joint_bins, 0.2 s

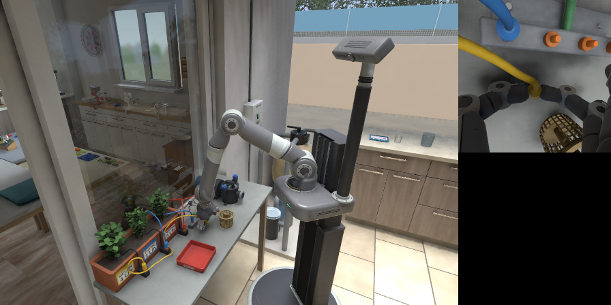R joints 22 52 3 113 122 -28 0, 493 -245 28, -5 -34 -94, -63 -72 29, 11, tips 0 -19 157, 30 104 172, 0 15 160, -30 104 172. Torso joints 867. Base. Camera 695 963 1018, -25 -88 -41, -96 28 -1

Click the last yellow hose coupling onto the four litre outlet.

118 118 119 135 123 130 146 0 128 128 128 128 126 129 128 127 127 128 125 130 128 128 128 128
